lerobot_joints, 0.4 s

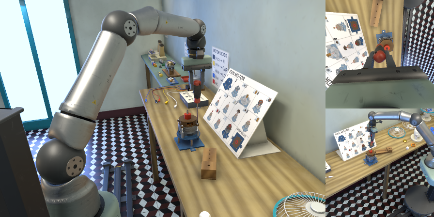R joints 21 36 -8 67 4 77 -51, 592 -264 277, 0 0 -100, -38 93 0, 31. Torso joints 507. Base. Camera -439 -409 610, 89 25 -38, 25 -97 -7
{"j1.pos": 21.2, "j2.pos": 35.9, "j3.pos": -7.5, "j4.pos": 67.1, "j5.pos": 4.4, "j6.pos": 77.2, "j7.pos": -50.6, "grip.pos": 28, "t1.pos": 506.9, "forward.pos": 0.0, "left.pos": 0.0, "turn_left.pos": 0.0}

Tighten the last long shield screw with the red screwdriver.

{"j1.pos": 15.1, "j2.pos": 36.5, "j3.pos": -17.6, "j4.pos": 67.5, "j5.pos": 10.5, "j6.pos": 77.4, "j7.pos": -2.5, "grip.pos": 20, "t1.pos": 506.9, "forward.pos": 0.0, "left.pos": 0.0, "turn_left.pos": 0.0}
